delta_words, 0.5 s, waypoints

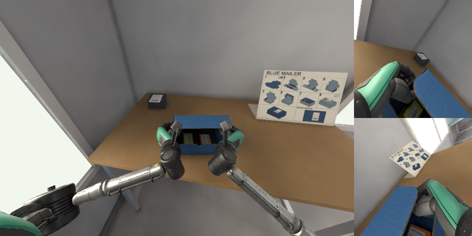R 202 357 391, -11 33 94, 99 0 12, 0, tips 18 43 123, 24 56 127, 4 54 124, -12 51 120, -27 51 109. L -14 354 396, 47 35 81, 87 -2 -49, 26, tips 15 -27 124, 21 -69 126, 4 -67 125, -13 -67 121, -27 -69 109. Base. Camera 479, -1 61 80, 100 2 0

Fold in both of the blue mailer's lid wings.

R left 2 down 7 away 2 tipnear 1 ccw 1t506529483i495477490m500492497r500499500l492501501 L left 69 up 20 near 13 tipnear 2 cw 3 tipleft 2 open 18t500510500i500492500m500490500r500490500l500490500 B500500500
